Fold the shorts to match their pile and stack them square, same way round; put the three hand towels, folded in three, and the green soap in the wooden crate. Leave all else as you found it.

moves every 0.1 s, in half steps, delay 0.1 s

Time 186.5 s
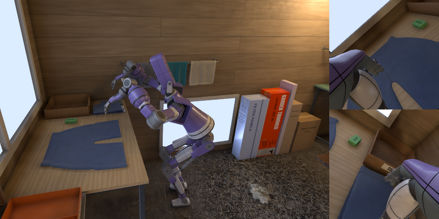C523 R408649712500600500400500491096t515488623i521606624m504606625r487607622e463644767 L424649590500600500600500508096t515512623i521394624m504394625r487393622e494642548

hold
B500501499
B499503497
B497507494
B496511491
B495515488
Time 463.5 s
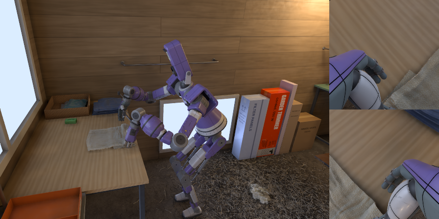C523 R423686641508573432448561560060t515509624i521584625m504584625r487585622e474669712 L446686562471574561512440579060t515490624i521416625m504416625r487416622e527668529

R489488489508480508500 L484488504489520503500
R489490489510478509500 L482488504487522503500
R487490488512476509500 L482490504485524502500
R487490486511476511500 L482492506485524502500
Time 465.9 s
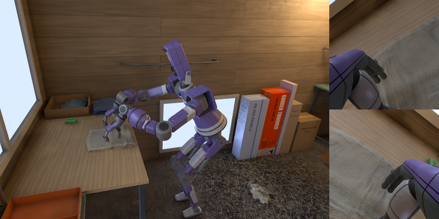C523 R408690619507600499403507476060t515509624i521584625m504584625r487585622e460657692 L421690573506600504595493531060t515490624i521416625m504416625r487416622e505656540

R499518498502496501500 L498518499
R500518500 L500520500
R500520500 L500520500
R500518500 L500518500
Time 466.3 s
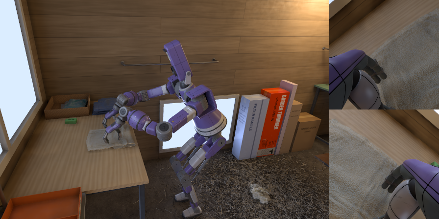C523 R408694618505600502404506472060t515509624i521584625m504584625r487585622e461659692 L421694573505600502596494527060t515490624i521416625m504416625r487416622e506658540

R500518500 L500516500e502500499
R500516500 L500516500
R500514500 L500514500
R500512500 L500514500
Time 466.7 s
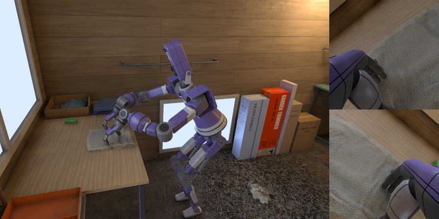C523 R408697619505600502404506472060t515509624i521584625m504584625r487585622e462660692 L421697573505600502596494527060t515490624i521416625m504416625r487416622e507658540

R500510500 L500510500
R500506500 L500506500
hold
hold
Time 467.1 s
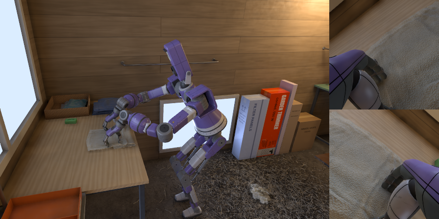C523 R408699618505600502404505472060t515509624i521584625m504584625r487585622e462661692 L421699573505600502596495527060t515491624i521416625m504416625r487416622e507659540

Rt500506500i500495500m500495500r500495500 Lt500493500i500505500m500505500r500505500
hold
Rt500506500i500495500m500495500r500495500 Li500505500m500505500r500505500
Rt500505500i500495500m500495500r500495500 Lt500495500i500505500m500505500r500505500
Ri500495500m500495500r500495500 Li500505500m500505500r500505500
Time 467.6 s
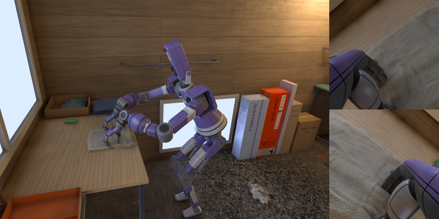C523 R408699618505600502404505472051t515514624i521580625m504580625r487580622e462661692 L421699573505600502596495527050t515485624i521420625m504420625r487420622e507659540

Rt500504500i500495500m500495500r500495500 Lt500496500i500505500m500505500r500505500
Rt500504500i500495500m500495500r500495500 Lt500496500i500505500m500505500r500505500
Rt500504500i500495500m500495500r500495500 Lt500496500i500505500m500505500r500505500
Rt500504500i500495500m500495500r500495500 Lt500496500i500505500m500505500r500505500
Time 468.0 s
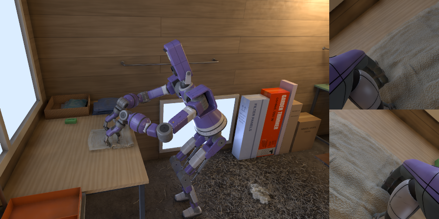C523 R408699618505600502404505472041t515518624i521574625m504574625r487573622e462661692 L421699573505600502596495527040t515482624i521426625m504427625r487427622e507659540

Rt500504500i500495500m500495500r500495500 Lt500495500i500505500m500505500r500505500
Rt500505500i500495500m500495500r500495500 Li500505500m500505500r500505500
Rt500505500i500495500m500495500r500495500 Lt500495500i500505500m500505500r500505500
Rt500506500i500495500m500495500r500495500 Lt500495500i500505500m500505500r500505500
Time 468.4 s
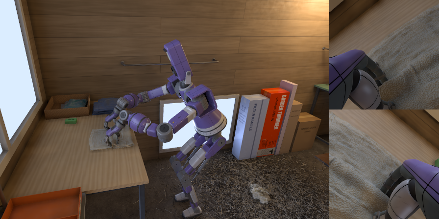C523 R408699618505600502404505472034t515520625i521569625m504569625r487567622e462661692 L421699573505600502596495527032t515479625i521431625m504432625r487433622e507659540

Rt500506500i500495500m500495500r500495500 Lt500494500i500505500m500505500r500505500
Rt501506500i500495500m500495500r500495500 Lt500494500i500505500m500505500r500506500
Rt501507500i500495500m500495500r500495500 Lt500493500i500506500m500505500r500506500
Rt500507500i500494500m500495500r500495500 Lt500493500i500506500m500505500r500506500
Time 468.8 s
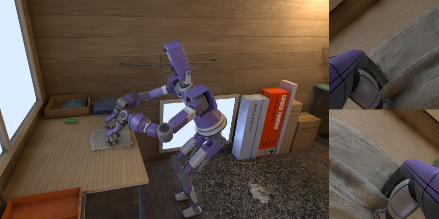C523 R408699618505600502404505472023t515525625i521563626m504563625r487561622e462661692 L421699573505600502596495527022t515474625i521437626m504438625r487439622e507659540

Rt500507500i500494500m500495500r500495500 Lt500492499i500506500m500505500r500506500
Rt500508499i500494500m500495500r500495500 Lt501492499i500507500m500505500r500506500
Rt500509499i500493500m500494500r500495500 Lt501492499i500507499m500505500r500506500
Rt500510499i500492499m500494500r500494500 Lt501497499i500508499m500506500r500506499
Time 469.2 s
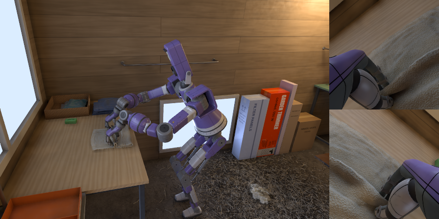C523 R408699618505600502404505472012t515530625i521557626m504556626r487554622e462661692 L421699573505600502596495527011t515469625i521443627m504443626r487447622e507659540

Ri500492498m500494499r500494500 Li500508498m500506499r500505499
Rt501503499i500492498m500493499r500495500 Li499508498m500507499
Rt501507498i500496499m500497499 Lt500495499i499506498
Rt502520494i499490496m501494497 Lt501482495i499509496m501504497
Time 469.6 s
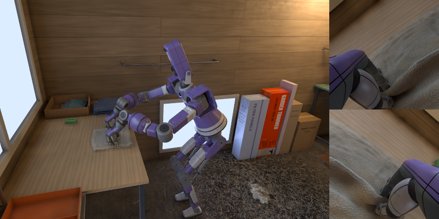C523 R408699618505600502404505472006t514532626i521553626m504553627r487548622e462661692 L421699573505600502596495527009t515472625i522448626m503448626r487452622e507659540

Rt504533488i498484493m501491495 Lt503469489i498516493m501507495
Rt505540481i498480490m501488493 Lt505460483i498521490m501510494
Rt505540481
Ri498480490
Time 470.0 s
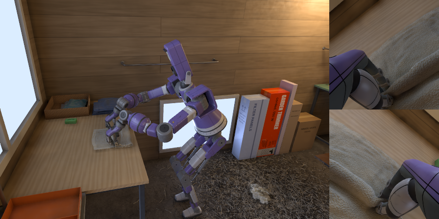C523 R408699618505600502404505472001t514534625i521549625m504552626r487547622e462661692 L421699573505600502596495527004t515468625i523450625m503449625r487453621e507659541

Li497522489m503511494
Lt505463483m503511495
Rt505537482
Lm500512494
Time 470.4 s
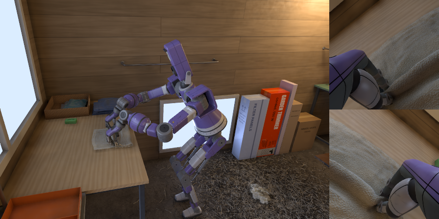C523 R408699618505600502404505472001t514536625i521551626m504552626r487547622e462661692 L421699573505600502596495527003t515467625i522449626m505448626r487453621e507659540

hold
hold
hold
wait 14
R500496500 L501498498
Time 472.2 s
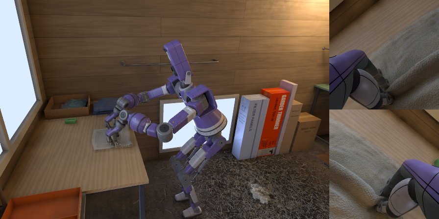C523 R408699618505600502404505472001t514536625i521551626m504552626r487547622e462661692 L421699573505600502596495527003t515467625i522449626m503449626r487453621e507659541

R500488500499502502500 L501490498498500501500
R500478500e494486507 L501482498
R500472500499500502500 L500478500499500502500
R500468500499500502500 L500472500
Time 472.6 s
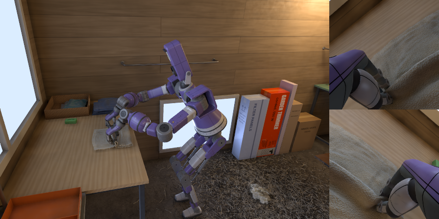C523 R408696619504600501404504473000t514536625i521551626m504552626r487547622e462660692 L421696573504600501596496527003t515467625i522449626m503449626r487453621e507658540

R500466500499500504500 L500468500499500502500
R500462500 L500464500499500504500
R499460502499500504500 L502464501499500504500
R500454500499500504500 L502460501
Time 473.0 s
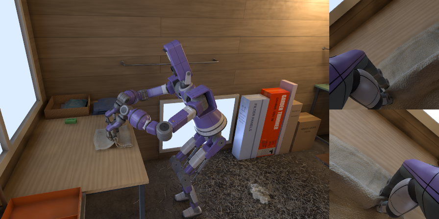C523 R408688619502600501404502473000t514536625i521551626m504552626r487547622e461657693 L421689573502600500596498527003t515467625i522449626m503449626r487453621e506656539

R500452500498498506500 L500456500499500504500
R498448499498498508500 L500452500498498506500e495476495
R496444501495498509500 L498450499498498508500e498476493
R493440502495498511500 L496448501497498510500e495478497
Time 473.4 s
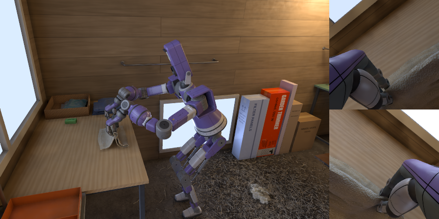C523 R408677618496600499404496472000t514536625i521551626m504552626r487547622e459653693 L421679573498600499596502528002t515467625i522449626m503449626r487453621e505652538

R489438503497496512500 L491446502497496512500e492478500
R485438502497496512500 L487444503495496511500i496523489
R481440501496496514500 L485442502495498511500
R479444503496498514500 L483444502497498512500m502512494
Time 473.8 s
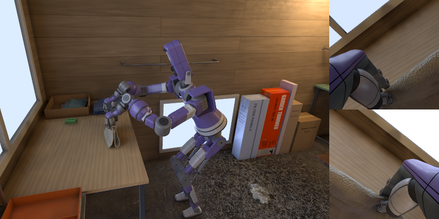C523 R405663619488599496406487469000t514537625i521551626m504552626r487547622e458648694 L418667573490599496595511530002t515466625i522449626m503449626r487453622e504647538

R479450503496498514500 L483448502497496512500t505463483m502512494
R477454502498496514500 L481450503496496514500m503512494
R472460505500496515500e497478505 L478456505496496514500t505462483
R467462506500496515500 L476460506498496514500m504512494
